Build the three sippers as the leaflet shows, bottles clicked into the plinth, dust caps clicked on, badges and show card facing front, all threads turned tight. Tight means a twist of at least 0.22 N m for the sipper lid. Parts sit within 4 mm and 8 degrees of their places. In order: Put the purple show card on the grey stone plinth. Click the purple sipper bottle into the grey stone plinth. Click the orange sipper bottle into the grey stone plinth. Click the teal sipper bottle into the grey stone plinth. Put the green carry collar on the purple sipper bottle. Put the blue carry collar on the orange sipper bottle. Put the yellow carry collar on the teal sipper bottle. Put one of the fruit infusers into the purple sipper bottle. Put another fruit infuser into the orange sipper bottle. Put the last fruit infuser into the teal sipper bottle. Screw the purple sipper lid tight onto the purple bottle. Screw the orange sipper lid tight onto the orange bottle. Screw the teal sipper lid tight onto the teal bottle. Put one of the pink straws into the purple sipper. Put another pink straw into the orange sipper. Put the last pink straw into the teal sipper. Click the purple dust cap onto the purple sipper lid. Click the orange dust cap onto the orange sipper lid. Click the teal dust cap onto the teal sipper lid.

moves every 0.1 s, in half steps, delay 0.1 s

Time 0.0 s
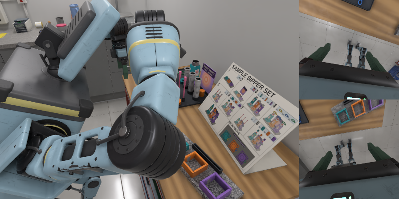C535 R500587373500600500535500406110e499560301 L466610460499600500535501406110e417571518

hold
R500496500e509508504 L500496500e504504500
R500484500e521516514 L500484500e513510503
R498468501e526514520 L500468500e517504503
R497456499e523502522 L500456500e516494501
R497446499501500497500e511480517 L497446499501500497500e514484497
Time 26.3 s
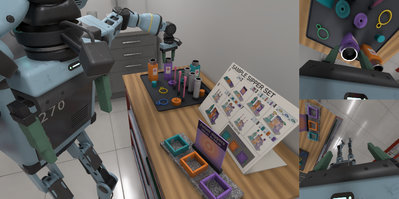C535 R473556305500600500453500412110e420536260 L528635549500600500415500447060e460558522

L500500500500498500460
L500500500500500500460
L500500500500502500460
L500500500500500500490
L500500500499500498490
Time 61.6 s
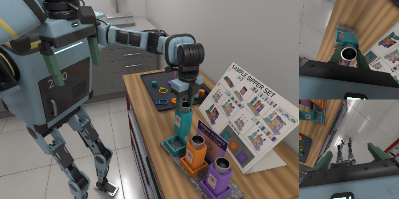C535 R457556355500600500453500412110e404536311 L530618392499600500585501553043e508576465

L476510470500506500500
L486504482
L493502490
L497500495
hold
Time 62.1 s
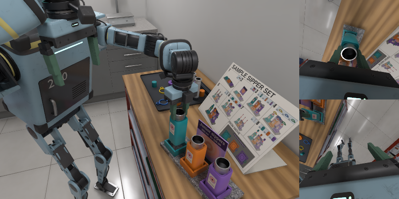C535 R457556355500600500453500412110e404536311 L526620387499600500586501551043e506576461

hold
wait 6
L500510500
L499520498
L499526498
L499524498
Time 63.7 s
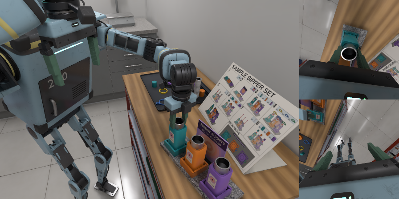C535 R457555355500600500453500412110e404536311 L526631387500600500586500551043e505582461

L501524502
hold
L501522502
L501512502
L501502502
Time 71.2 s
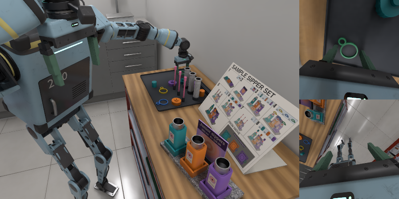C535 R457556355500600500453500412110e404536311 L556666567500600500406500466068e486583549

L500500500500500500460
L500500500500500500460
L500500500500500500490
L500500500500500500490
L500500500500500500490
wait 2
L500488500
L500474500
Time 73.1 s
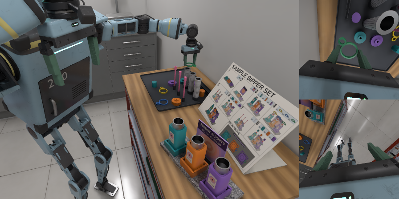C535 R457556355500600500453500412110e404536311 L564635537500600500403500475053e489573549

L504452403500512500500
L497466398498514501500
L491478395498514501500
L485484393500512500500
L479486394500512500500
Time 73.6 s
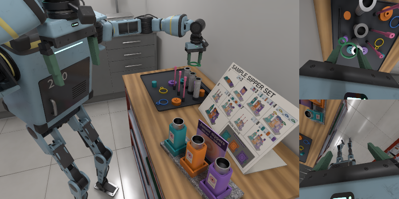C535 R457556355500600500453500412110e404536311 L564625510500600500401500486053e495573542

L473486395500514500500e521498471
L465486397498512501500e521496471
L460486397498512501500e520498469
L454490402501510502500
L453492407501510502500
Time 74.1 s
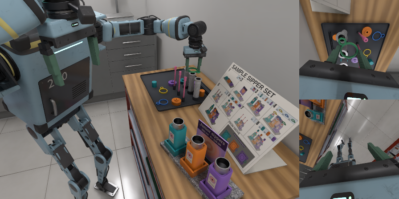C535 R457556355500600500453500412110e404536311 L555621482500600500400500497053e500573534

L455504422
L464516438498504501500
L475524461
L487524480500502500500
L494518492
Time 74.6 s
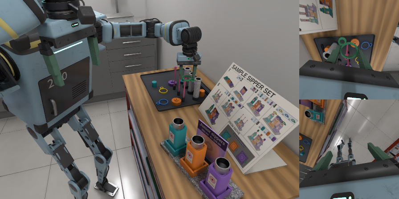C535 R457556355500600500453500412110e404536311 L545624465500600500400500502053e503576528

L497510495
L499504498
L500502500
hold
hold
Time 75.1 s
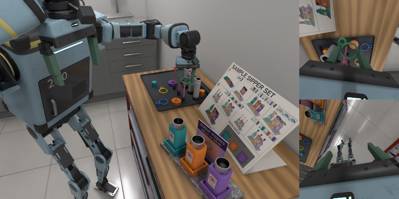C535 R457556355500600500453500412110e404536311 L545626465500600500400500502053e503577528

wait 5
B501499500
B506494500
B512488500
B518482500
B523476500
B527472500
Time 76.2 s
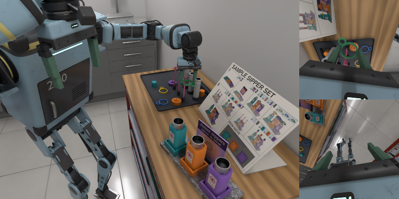C535 R459556348500600500453500412110e407536301 L547626457500600500400500502053e505577519

B531469500
B533466500
B535464500
B535464500
B534465500
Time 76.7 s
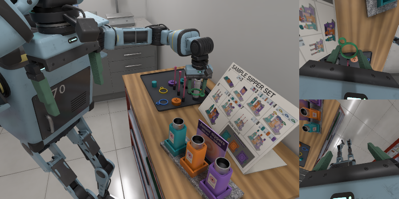C535 R467556321500600500453500412110e414536277 L555626430500600500400500502053e512577494

B532468500
B529471500
B524475500
B519480500
B514485500
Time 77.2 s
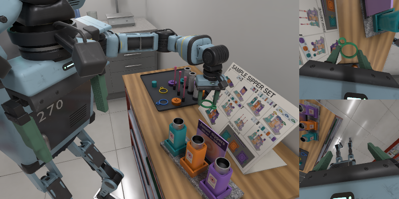C535 R473556302500600501453501412110e419536257 L560626411500600501400500502053e518577474

B508491500
hold
hold
hold
hold
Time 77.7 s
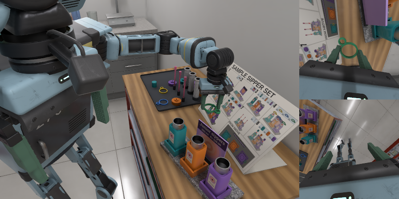C535 R473555299500600500453500412110e420536254 L561626408500600500400500502053e519577471

hold
hold
hold
hold
hold
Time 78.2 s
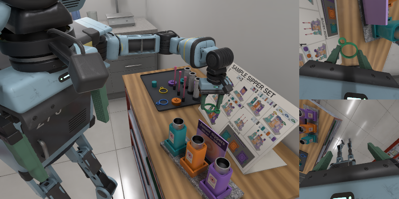C535 R473556298500600500453500412110e420536254 L561626408500600500400500502053e519577471

hold
hold
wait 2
L498496487
L496492471500502500500
L494484445500504500500
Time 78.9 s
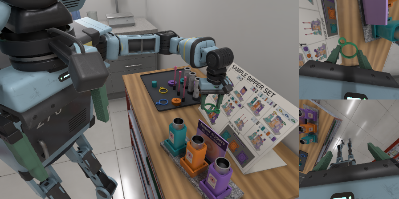C535 R473556298500600500453500412110e420536254 L561625406500600500400500502053e520577469

L492476423500506500500
L490472406500510500500
L489472400500512500500
L487478396500512500500
L487484396500512500500e518488408
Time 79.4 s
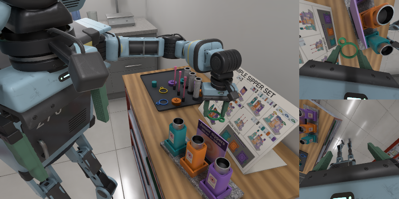C535 R473556298500600500453500412110e420536254 L558618380500600500401500511053e526576449

L489492395500514500500e512488406
L489496395499514498500e507492404
L487506396499512498500e500498403
L489510400499510498500e494498404
L491514412500508500500
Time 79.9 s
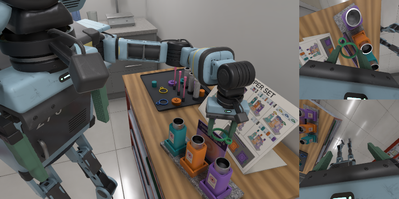C535 R473556298500600500453500412110e420536254 L555618353500600501403500523053e527574423

L493518429500506500500
L495514451
L497508468499502498500
L497504481
L498504487
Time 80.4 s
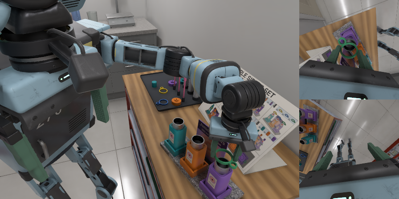C535 R473556298500600500453500412110e420536254 L554621340500600501403500526053e524574410

hold
hold
hold
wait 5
L499506498
L498512496
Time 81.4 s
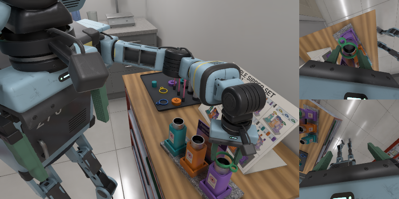C535 R473556298500600500453500412110e420536254 L554622339500600501403500526053e524575410

L499516498
L500514500
L500510500
L500506500
hold
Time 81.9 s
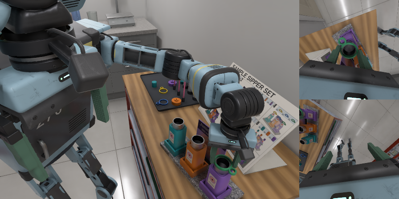C535 R473556298500600500453500412110e420536254 L553625339500600501403500526053e524577410

hold
L500500500
hold
L500502500
L500510500
L500518500
L500522500
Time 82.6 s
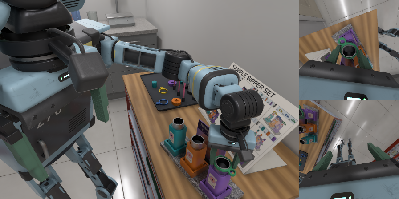C535 R473556298500600500453500412110e420536254 L553628339500600501403500526053e524578410

L500520500
L500514500
L500508500
hold
hold
L500502500501500502511
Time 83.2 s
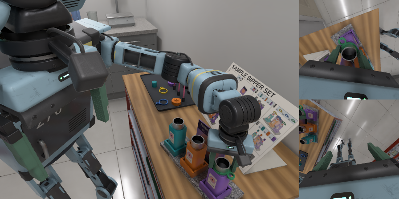C535 R473556298500600500453500412110e420536254 L553631339501600500403500526053e524579410

hold
L500502500500500500500
hold
hold
hold
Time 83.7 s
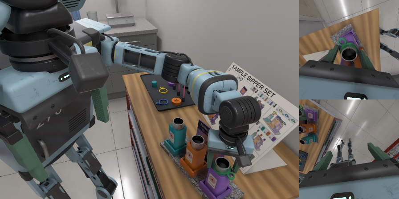C535 R473556298500600500453500412110e420536254 L553631339500600501403500526064e524579410

L500486500
L500474500
L501464502
L500462509500500500504
L501460533500502500500e511478535
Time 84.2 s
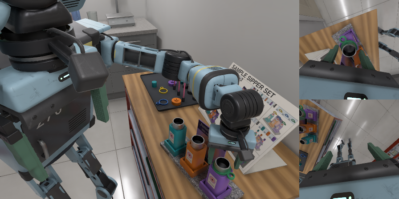C535 R473556298500600500453500412110e420536254 L553624340500600500403500526068e524576410

L504462561500504500500e517480563
L507474588500506500500
L506488607501508502500
L502494614501508502500
L499498613500510500500
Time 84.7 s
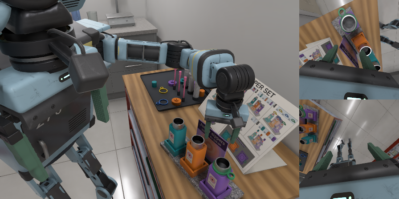C535 R473556298500600500453501412110e420536254 L555618363500600500405500531068e528575434

L495500613500512500500
L491504615501512502500
L488514612501512502500e476500607
L485526607500512500500e468500604
L481536604500512500500e461504599
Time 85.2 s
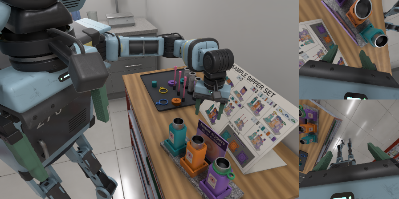C535 R473556298500600501453501412110e420536254 L552621393500600500409500542068e522576463

L480538602500512500500e454502595
L476542602501514502500
L473540601501514502500
L469540601500512500500
L465540599500512500500
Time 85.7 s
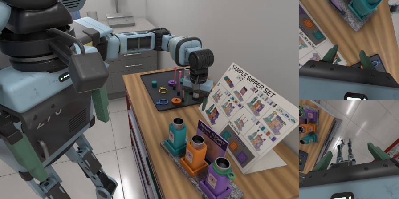C535 R473556298500600500453501412110e420536254 L544633423500600500415500553068e508575488

L463540598500512500500
L460540597500512500500
L457540596500512500500
L454540595500512500500
L451542593500510500500
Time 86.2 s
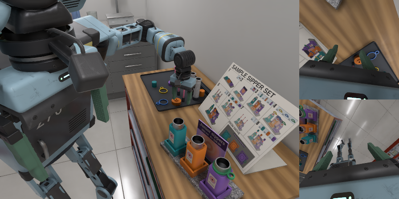C535 R473556298500600500453501412110e420536254 L534642446500600500421500562068e488568505

L450542591500510500500
L446540588500508500500e433464528
L446540584502508499500e436466524
L452542572500506500500e450472517
L460542559501504502500
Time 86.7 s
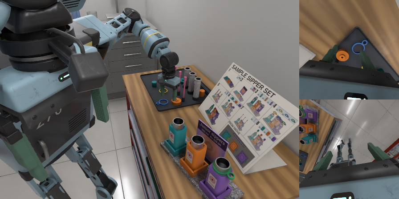C535 R473556298500600500453501412110e420536254 L520653469500600500426500568068e471558513

L474538538
L485532519
L493520508
L498510505
L499504503
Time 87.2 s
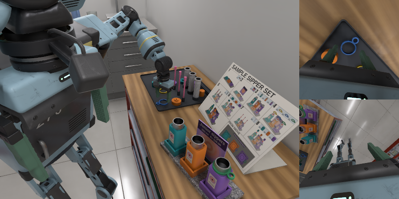C535 R473556298500600500453500412110e420536254 L516660475500600500427500568068e470557513

hold
hold
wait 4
L503508501
L504518500499502498500
L504522500
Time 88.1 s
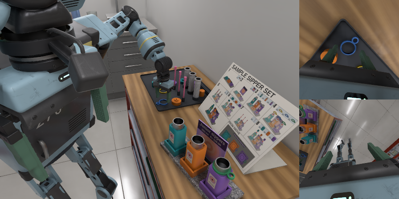C535 R473556298500600500453500412110e420536254 L516662475500600500427500568068e471558513

L504520498
L502514499
L500508500
hold
hold
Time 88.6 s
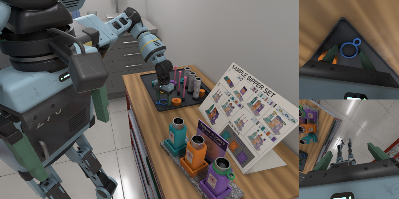C535 R473556298500600500453500412110e420536254 L517666475500600500428500569068e473559512

L500500500500500500460
L500500500500500500460
L500500500500500500460
hold
L500500500500500500460
L500500500500500500490
L500500500500500500490
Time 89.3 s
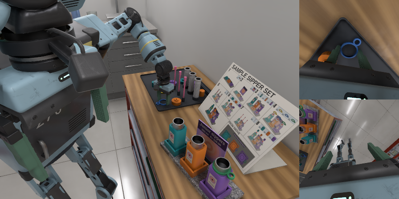C535 R473556298500600500453500412110e420536254 L517666475500600500428500569053e473559512

L500500500500500500490
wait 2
L500488500
L501474497
L503458485500496500500
L507448470501492502500
L511442443501484502500
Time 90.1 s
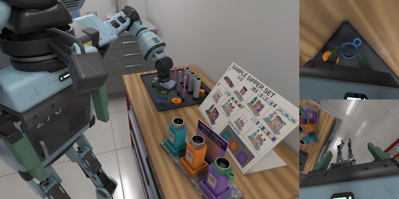C535 R473556298500600500453500412110e420536254 L517658472500600500426500567053e471557513

L515442420500476500500
L519446409500470500500
L519450405501464502500
L520450402499458503500
L520450402498454501500
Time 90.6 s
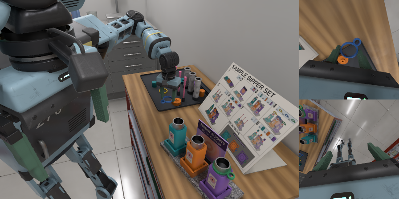C535 R473556298500600500453500412110e420536254 L522643448500600501409500542053e482564509

L520450404500452500500
L520450402500450500500
L520450404500448500500
L520450404501446502500e581524429
L520450404501444502500
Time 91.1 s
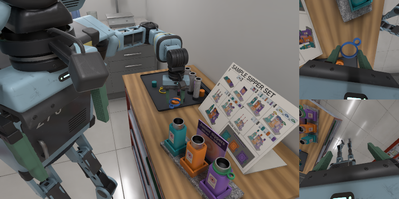C535 R473556298500600500453500412110e420536254 L528630422500600501400500496053e502573494

L520450402500444500500
L519458401500444500500
L520466398500444500500
L522480394502446499500
L523490392502448499500
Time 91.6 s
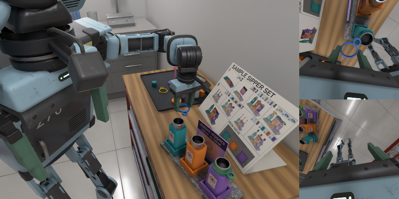C535 R473556298500600500453500412110e420536254 L533619395499600502415501447053e520576469

L521498392500452500500
L521502397499456498500
L519506409499466498500
L517510424499474498500
L512510444499484498500
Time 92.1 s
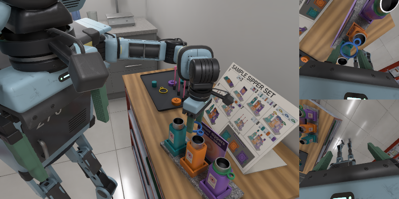C535 R473556298500600500453500412110e420536254 L539620369499600502439502421053e527578443

L508508462499490498500e502496465
L505504479
L503502489500498500500
hold
hold
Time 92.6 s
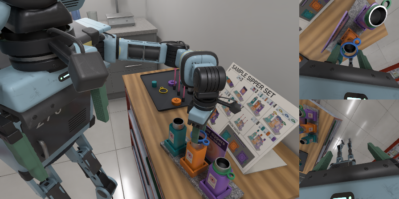C535 R473556298500600500453500412110e420536254 L540621363500600503443502418053e527578437

hold
L500500500
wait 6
L499506498
L501514497
L501518497
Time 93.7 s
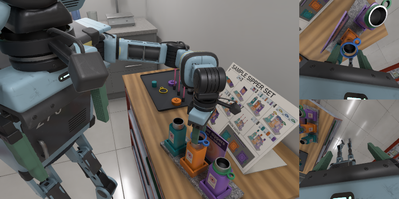C535 R473556298500600500453500412110e420536254 L540623363500600503443502418053e527579437

L500514500
L500510500
L500506500
hold
hold
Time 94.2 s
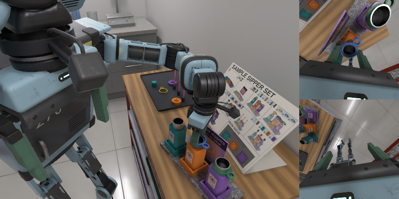C535 R473556298500600500453500412110e420536254 L540625363500600502443502418053e527580437

L500510500
L500520500
L500524500
L500520500
L500514500
L500508500
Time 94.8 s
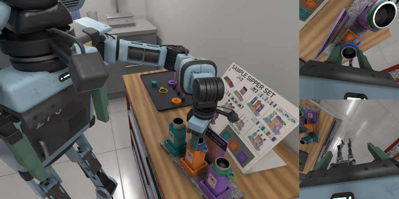C535 R473556298500600500453500412110e420536254 L540630363500600502443502418053e526582437

hold
hold
L500502500500500500511
hold
hold
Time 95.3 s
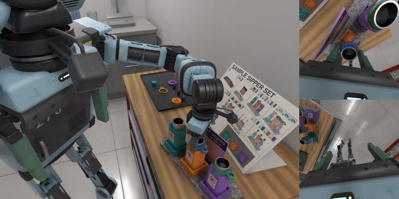C535 R473556298500600500453500412110e420536254 L540631363500600502443502418064e526583437

hold
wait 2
L500488500
L500474500
L499464503
L501462511500500500504
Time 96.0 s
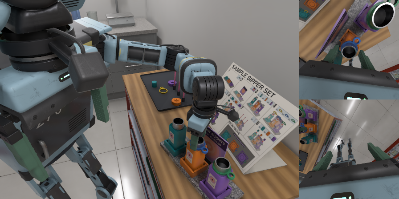C535 R473556298500600500453500412110e420536254 L540626363500600502443502418064e527581437

L508460534
L514462562
L516476588e491484583
L516492606e483488599
L513502613e473494606
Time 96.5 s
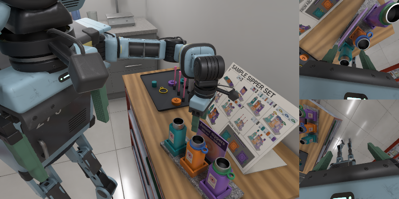C535 R473556298500600500453501412110e420536254 L543619381500600502443502418068e525577454

L511504613498500501500e465494603
L508504613
L505506614
L499504613
L495504613
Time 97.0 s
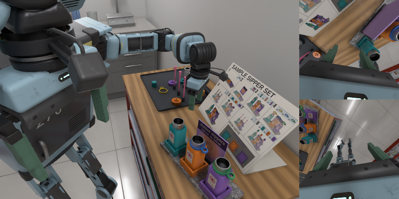C535 R473556298500600500453501412110e420536254 L545620412500600501443501418068e513575481

L493504614
L490504613500502500500
L486504613
L482504613
L479504612
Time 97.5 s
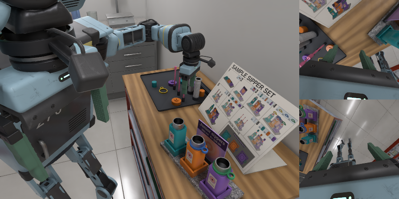C535 R473556298500600500453501412110e420536254 L541621445500600501442501418068e493568502

L475504609500500500500
L471504609e407468547
L468504609e407472541
L464506609499500498500e408474531
L461510608
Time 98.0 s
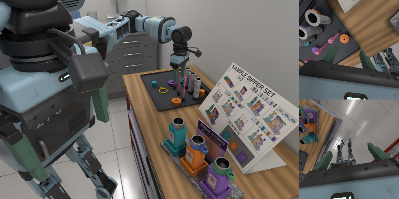C535 R473555298500600500453501412110e420536254 L533622472500600500442500418068e469559514

L459528600
L462544592
L463564582
L465578572
L468588564e480504501
